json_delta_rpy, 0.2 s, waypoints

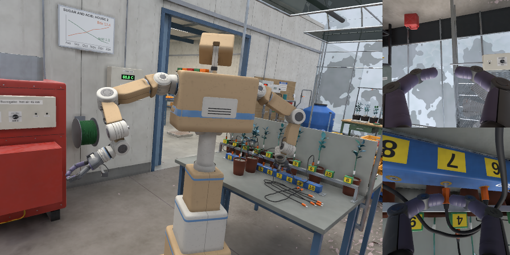R 119 -638 72, 49 -57 -66, 77 63 3, 6, tips 0 -11 132, 0 12 131. L -277 680 211, -18 84 -51, -98 -21 0, 25, tips 0 21 130, 0 -20 131. Base. Camera -1285 517 625, 94 -30 -18, -29 -95 9

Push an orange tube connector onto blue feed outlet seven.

{"right": {"position": {"x": 0.1, "y": 0.9, "z": -8.3}, "rotation": {"roll": 0.3, "pitch": 0.0, "yaw": 0.0}, "grip": 0.00, "thumb": {"thumb_x": 0.0, "thumb_y": 24.9, "thumb_z": -21.0}, "index": {"index_x": 0.0, "index_y": -34.1, "index_z": -30.9}}, "left": {"position": {"x": 0.1, "y": 0.2, "z": 0.0}, "thumb": {"thumb_x": 0.0, "thumb_y": 0.1, "thumb_z": 0.2}, "index": {"index_x": 0.0, "index_y": -0.7, "index_z": -0.1}}, "base": {"forward": -0.1, "left": 0.0, "turn_left": 0.0}}
